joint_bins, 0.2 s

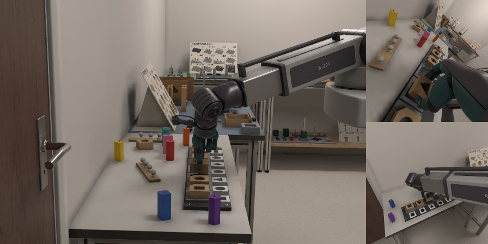R joints -30 76 109 -32 -95 123, 561 175 67, 1 0 -100, 0 -100 0, 49, tips 15 14 122, 23 78 123, 6 78 123, -8 28 65, -16 30 56. Torso joints 693. Base. Camera 569 1588 504, 3 -98 -22, -100 -3 2

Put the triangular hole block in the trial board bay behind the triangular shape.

128 126 129 128 130 129 93 128 128 128 128 128 128 128 128 128 128 128 128 128 128 128 128 128 128 128
